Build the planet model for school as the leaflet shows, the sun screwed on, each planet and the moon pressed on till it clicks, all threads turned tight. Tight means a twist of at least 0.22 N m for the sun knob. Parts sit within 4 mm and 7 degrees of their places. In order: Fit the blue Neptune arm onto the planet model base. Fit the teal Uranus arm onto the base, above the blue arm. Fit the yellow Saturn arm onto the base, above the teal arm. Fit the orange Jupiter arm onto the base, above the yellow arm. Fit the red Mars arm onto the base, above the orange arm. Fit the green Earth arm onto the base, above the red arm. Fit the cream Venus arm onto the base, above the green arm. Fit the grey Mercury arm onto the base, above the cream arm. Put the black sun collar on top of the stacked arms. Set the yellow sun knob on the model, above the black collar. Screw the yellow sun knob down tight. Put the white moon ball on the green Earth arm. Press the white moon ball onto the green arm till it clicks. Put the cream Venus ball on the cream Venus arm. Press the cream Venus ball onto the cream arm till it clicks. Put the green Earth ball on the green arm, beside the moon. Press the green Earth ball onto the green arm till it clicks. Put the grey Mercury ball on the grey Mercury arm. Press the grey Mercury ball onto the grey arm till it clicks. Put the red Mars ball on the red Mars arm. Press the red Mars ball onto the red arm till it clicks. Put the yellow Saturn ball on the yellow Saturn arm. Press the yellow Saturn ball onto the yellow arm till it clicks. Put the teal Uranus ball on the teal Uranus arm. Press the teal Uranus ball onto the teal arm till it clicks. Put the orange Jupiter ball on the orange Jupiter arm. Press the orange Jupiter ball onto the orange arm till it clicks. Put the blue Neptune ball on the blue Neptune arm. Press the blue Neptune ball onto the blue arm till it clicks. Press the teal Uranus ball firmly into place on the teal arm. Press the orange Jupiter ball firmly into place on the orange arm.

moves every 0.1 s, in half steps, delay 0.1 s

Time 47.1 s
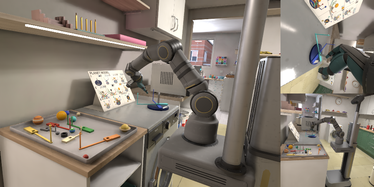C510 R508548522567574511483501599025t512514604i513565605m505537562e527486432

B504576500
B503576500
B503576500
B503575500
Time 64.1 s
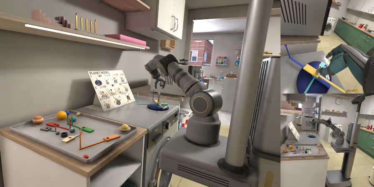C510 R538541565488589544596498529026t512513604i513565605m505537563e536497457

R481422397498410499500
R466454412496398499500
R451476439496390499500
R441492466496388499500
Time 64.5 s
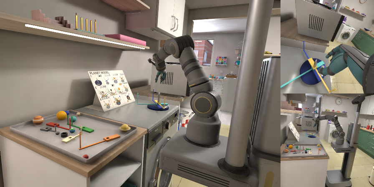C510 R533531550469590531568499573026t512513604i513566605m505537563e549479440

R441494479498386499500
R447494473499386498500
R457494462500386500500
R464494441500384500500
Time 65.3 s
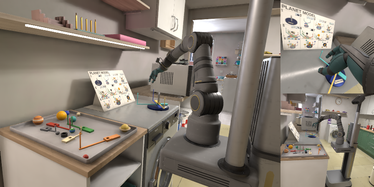C510 R519530531465592482453499588026t512513604i513566605m505537563e564476441

R455496369499384502500
R447498361498384501500
R438498353498384501500
R432500346498384501500
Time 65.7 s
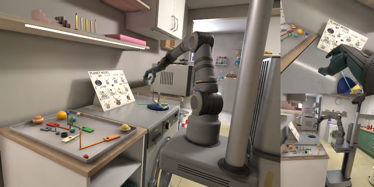C510 R512530509483592466410499543026t512513604i513566605m505537563e564476441

R429498341498384501500
R430498337498384501500
R433498332498382501500
R440498330498382501500
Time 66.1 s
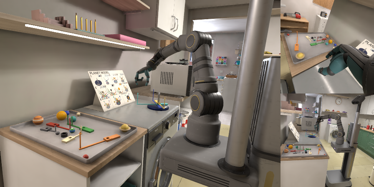C510 R501530483506593463402499482026t512513604i513566605m505537563e561476440

R449498331500384500500
R460498335500384500500
R468500341500384500500
R466508356498384501500
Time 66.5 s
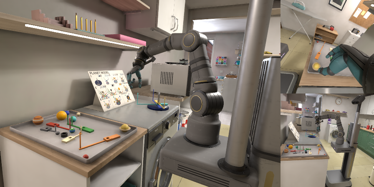C510 R495530457527593475432500427026t512513604i513566605m505537563e556476438

R455520376498386501500
R441544394498386501500
R431568404501386502500
R425596412499386502500
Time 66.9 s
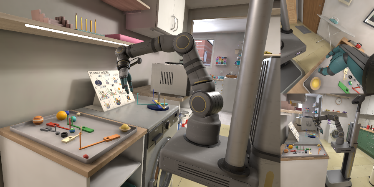C510 R487536439536593496489500401026t512513604i513566605m505537563e543482442

R422616415499388502500
R425628421499392502500
R431632427499400504500
R445624440499418504500
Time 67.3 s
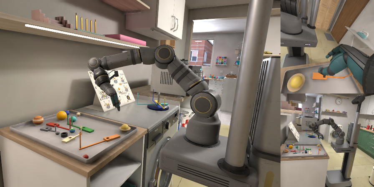C510 R475555427532594516547499412026t512513604i513566605m505537563e522498440

R459608455501438502500
R474582474501460502500
R488556487
R495532497
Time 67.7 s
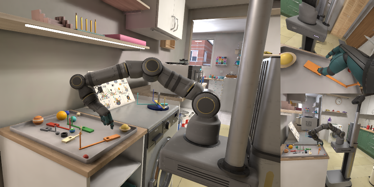C510 R469570421525594524570499429026t512513604i513566605m505537563e512509434

hold
hold
hold
hold
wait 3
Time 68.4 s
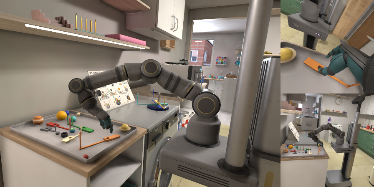C510 R469572421524594524571500429026t512513604i513566605m505537563e512510434

hold
R503498503
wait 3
R501500502
hold
hold
R501506502
R501514502
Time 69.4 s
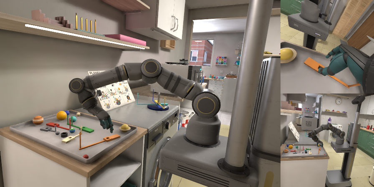C510 R469572421524594524571500429026t512513604i513566605m505537563e512509435

R498528501
R496540501t500501500
R496546501t501505500i501495500m500500499
R498546501t500502500i500498500m500499500
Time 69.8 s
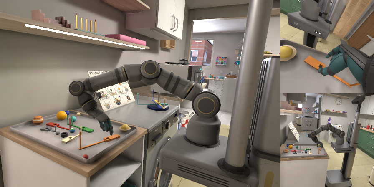C510 R469576421525594524571500429025t512513604i513566605m505537563e511512435

R499536502t500505500i500495500
R501524502t500504500i500495500
R501512502t500504500
Rt500504500i500495500m500501500
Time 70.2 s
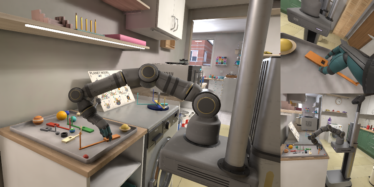C510 R468582421525594524571500429017t513518605i513560605m505536563e510515435

Rt500504500i500495500
Rt500504500i499500500
Rt500503499i500497499
Rt500510497i501490497m500500498
Rt501516495i502483495m500500497
Rt501517495i502482495
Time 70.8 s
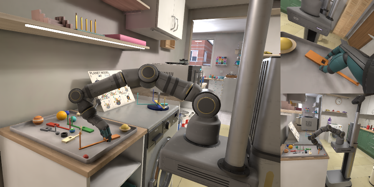C510 R468582421524594524571500429013t513521604i513557605m505537561e510515435

R501494502t501514496i502485496m500500497
R501486502t501508498i502491498
R501468504500502500500t500507499i501493499m500500497
R503446505501504502500
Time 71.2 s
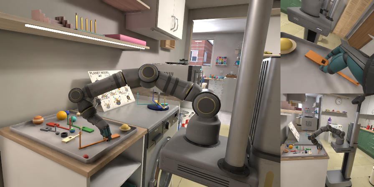C510 R468581421524594524571500429014t513521604i513557605m505537558e510514435

R510428520500514500500i501493498m500500497
R521422542500528500500i501492498
R534428574500550500500
R549442607500574500500m500500498
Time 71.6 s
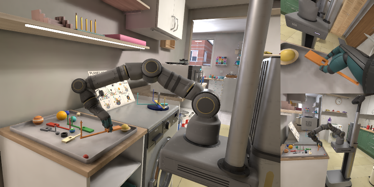C510 R471570426527594521561500421014t512521604i513557605m505537555e515506439

R560456633500592500500
R569468651500604500500
R573474659500610500500
R576476660498612499500m500501499
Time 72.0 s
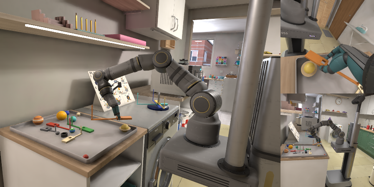C510 R481564447533594505513501401014t512521604i513557605m505537553e530496451

R576476662498614499500t501510498i502491498
R578474661500614500500t501512497i502489497
R578474661500612500500t501510498i501491498
R580476661500612500500t501511497i501489497
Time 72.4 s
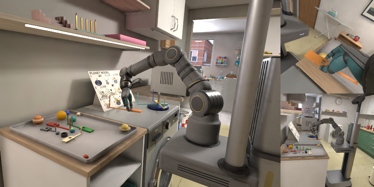C510 R493560472530594484452500412014t512521604i513557605m505538553e546490458

R580476661500612500500t501513496i501487496
R580476661500612500500t501515496i502485496
R581476658500612500500t502516496i503484495
R581476656500612500500t501514497i502486496
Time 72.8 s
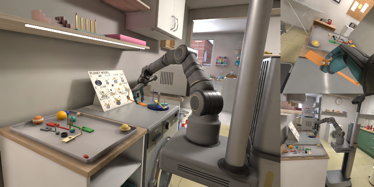C510 R505556497515594469410500456013t513521604i513556605m505538553e557489461

R581476656500612500500t502516496i503484495
R581476656502612499500i502483494
R580476655502614499500t502517495
R580476655502614499500
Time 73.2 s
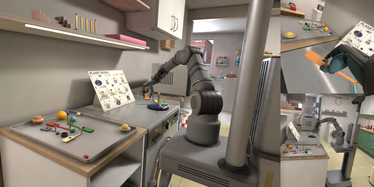C510 R517552522495594466401500517013t513521604i512556605m505538553e564489463

R580476653500614500500t501517495i503484495
R578476653500612500500
R575478652502612499500
R573480650502610499500
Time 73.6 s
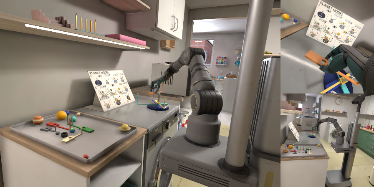C510 R529549546476594475429501571013t513521604i513556605m505538553e567491465

R567484637504602499500
R556494618504588499500
R540502589504568499500
R523510556502544499500
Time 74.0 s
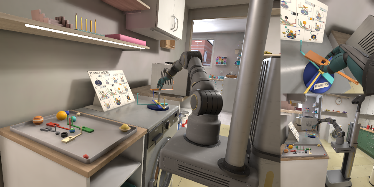C510 R539547567467594490473501596013t513521604i513556605m505538553e565496469

R510512530502524499500
hold
R500504506t501512497i501489497
Rt501507498i501493498
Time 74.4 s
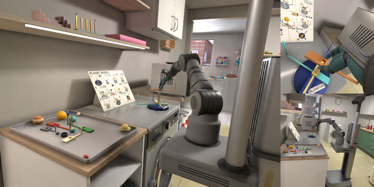C510 R541548571466594494484500599013t513521604i513556605m505538553e564497470

R498500501
hold
hold
hold
hold
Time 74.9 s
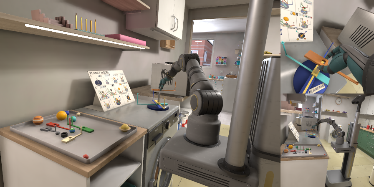C510 R540549571466594495484500599014t513521604i513557605m505538553e563497470

hold
R498500499
hold
hold
R498500499
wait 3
R498502501500502500500
R498508501499504498500
R498520501499506498500
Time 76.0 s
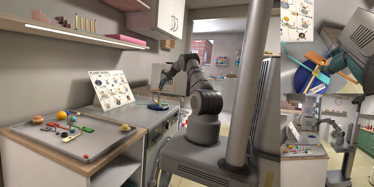C510 R540549571466594495484500599014t513521604i513557605m505538553e563497470

R498530501501506498500
R498542501
R498550501
R500562500
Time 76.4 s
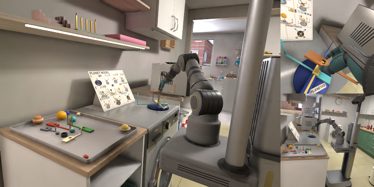C510 R540554571467594496487500599014t513521604i513557605m505538553e562497470

R499572498
R499576498
R499574498t501506499i500495499
R498558501t500502500i500498500
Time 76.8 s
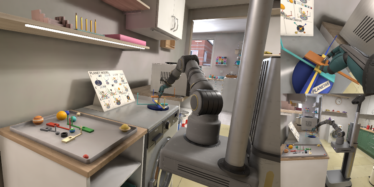C510 R540565571467594496487499599014t513521604i513557605m505538553e563500472

R498540501t500499500i500501500
R498520501t500498500
Rt500498500i500502500
Rt500498500i500502500
